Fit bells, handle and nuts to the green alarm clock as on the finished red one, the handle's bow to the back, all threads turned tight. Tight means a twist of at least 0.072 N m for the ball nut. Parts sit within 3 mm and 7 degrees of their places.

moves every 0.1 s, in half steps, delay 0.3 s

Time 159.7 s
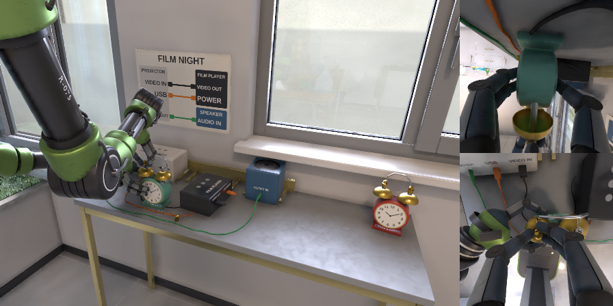C523 R430607481511597523590499457005t500488646i512507647m488514647e434565377 L434629480584542464539500592044t500530645i512470646m488470646e343570414

R499498501503596500500m500492497
R497496500504554499500i500495498
hold
hold
R497498497500502500500
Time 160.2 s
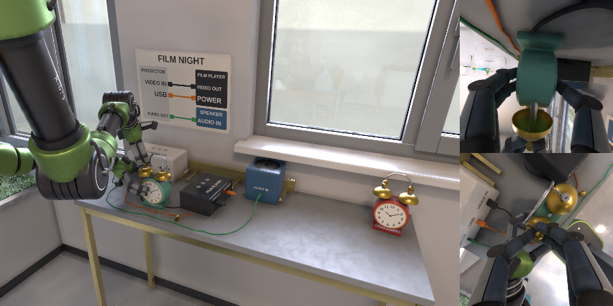C523 R430607482524597507528500404001t500491645i512507646m488513646e429565376 L434629480584541464539500592044t500530645i512469646m488470646e343570414

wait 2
Rt500508496i500495498m500493497
R497500494500494500500t500504498i500498499m500497499
R497500491500458500500t500499500i500501500m500501500
R497500491500416500500t500498500i500502500m500502500
R499500490500386500500t500498500i500503500m500503500
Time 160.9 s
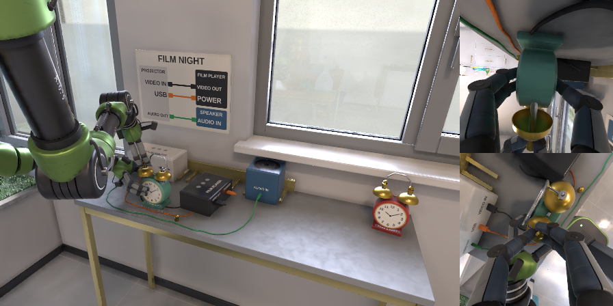C523 R430607482525597507524500403001t500491645i512507646m488513646e428565376 L434629480584542465539500592044t500530645i512469646m488470646e343570414

R500500492500374500500t500497500i500504500m500504500
R502500493500370500500t500498499m500502500
R503498497501376501500t500501500i500500499m500496500
R501498499501412501500t500501500i500499500m500496500
Rt500499500i500499500m500496500
